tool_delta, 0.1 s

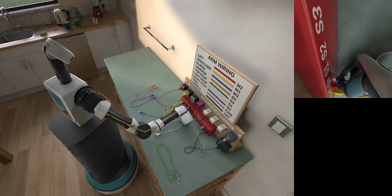R 257 998 811, 19 12 98, -5 99 -11, 0, tips 15 36 124, 16 58 126, 7 45 62, -10 44 55, -22 42 50. Base. Camera 1039, -5 72 69, 100 6 0

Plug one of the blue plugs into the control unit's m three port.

R504495505500500500500t504528487i505468483m500500500r500500500l501500501 B500500500
